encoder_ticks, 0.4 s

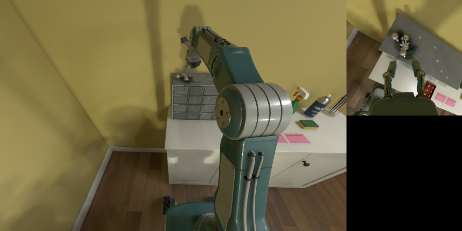R joints -6 22 68 3 56 152, 660 75 462, 56 10 -83, 47 -86 22, 34. Base. Head 0 45. Camera 24 155 746, 71 0 -70, 0 -100 0
1982,2299,2821,2081,2680,3783,34,0,0,2048,2049,2557

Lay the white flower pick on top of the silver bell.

1980,2313,2818,2080,2669,3788,34,0,0,2048,2049,2557
